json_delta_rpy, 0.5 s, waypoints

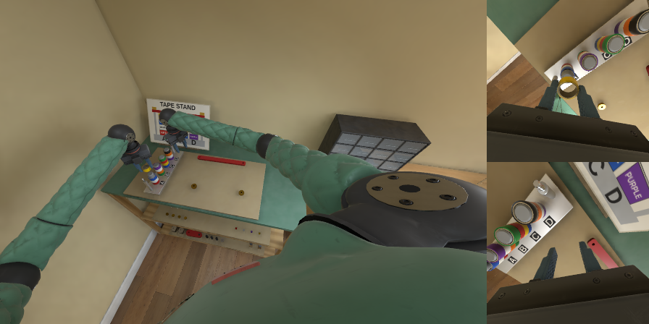R 890 -61 946, 1 0 -100, 35 -94 1, 43. L 804 133 980, 0 0 -100, 0 -100 0, 37. Base. Camera 135 -38 1617, 56 -32 -77, -50 -87 1

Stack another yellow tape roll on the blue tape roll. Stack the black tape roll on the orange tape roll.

{"right": {"position": {"x": -107.7, "y": -165.2, "z": -39.0}, "rotation": {"roll": 0.2, "pitch": 0.2, "yaw": 20.0}}, "left": {"position": {"x": 0.1, "y": -0.2, "z": 0.2}, "grip": 0.26}}
